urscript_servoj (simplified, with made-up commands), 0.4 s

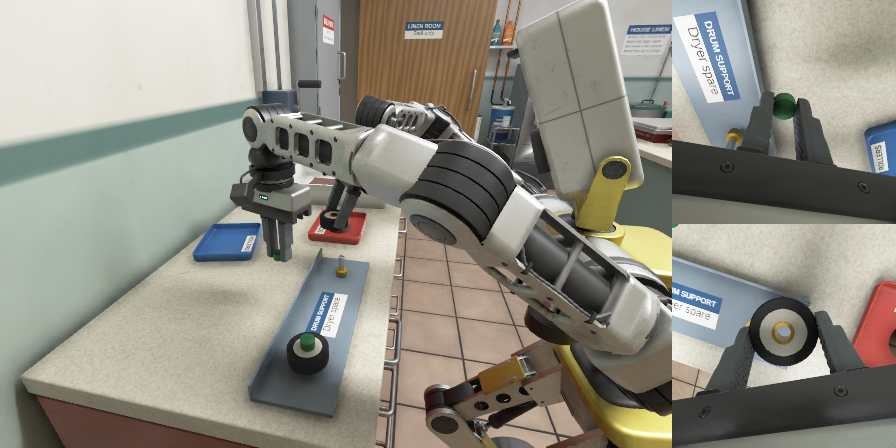R joints 127 30 -97 97 -71 81 -140, 460 -60 118, 33 18 -93, 47 -88 0, 56. L joints 128 4 -127 50 -41 94 -78, 534 74 104, 0 0 -100, 92 -39 0, 20. Torso joints 228. Base. Camera 352 544 389, 16 -89 -43, -98 -17 0
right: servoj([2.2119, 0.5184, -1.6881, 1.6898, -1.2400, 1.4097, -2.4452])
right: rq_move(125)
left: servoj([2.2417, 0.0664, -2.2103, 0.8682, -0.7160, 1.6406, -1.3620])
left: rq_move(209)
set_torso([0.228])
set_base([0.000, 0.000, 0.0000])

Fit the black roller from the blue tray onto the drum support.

right: servoj([2.1737, 0.4353, -1.6948, 1.7730, -1.2779, 1.3183, -2.3700])
right: rq_move(148)
left: servoj([2.2423, 0.0673, -2.2099, 0.8678, -0.7157, 1.6416, -1.3621])
left: rq_move(255)
set_base([0.000, 0.000, 0.0002])
